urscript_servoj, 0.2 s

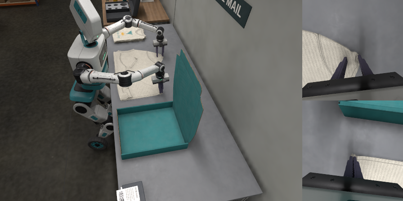R joints 97 14 -107 64 -80 75 -57, 590 -90 24, 9 3 -100, -96 -25 -9, 2. L joints 100 47 -115 62 103 -77 117, 570 417 16, 3 1 -100, 97 24 3, 44. Torso joints 276. Base. Camera 557 -1228 1181, -3 67 -75, 100 5 1
servoj([1.6961, 0.2526, -1.8738, 1.1192, -1.3878, 1.3066, -0.9882]) # right
rq_move(251) # right
servoj([1.7481, 0.8261, -2.0055, 1.0905, 1.8052, -1.3384, 2.0334]) # left
rq_move(168) # left
set_torso([0.276])
set_base([0.000, 0.000, 0.0000])

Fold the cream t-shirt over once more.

servoj([1.6955, 0.2496, -1.8735, 1.1138, -1.3864, 1.3090, -0.9906]) # right
rq_move(255) # right
servoj([1.7458, 0.8388, -2.0081, 1.1105, 1.7970, -1.3211, 2.0415]) # left
rq_move(182) # left
set_base([0.000, 0.000, 0.0001])
